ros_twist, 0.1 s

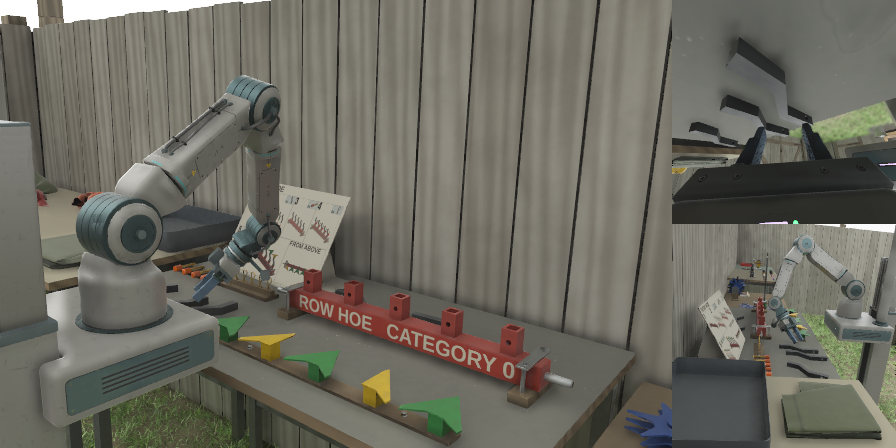R 387 226 61, -55 45 -70, -63 -77 0, 51. Base. Camera -464 -931 552, 75 63 -22, 65 -76 2

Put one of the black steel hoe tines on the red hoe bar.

twist: {linear: {x: -0.011, y: 0.009, z: -0.096}, angular: {x: 0.00, y: 0.00, z: 0.00}}
gripper: {position: 0.051}
cmd_vel: {linear: {x: 0.000, y: 0.000}, angular: {z: 0.00}}
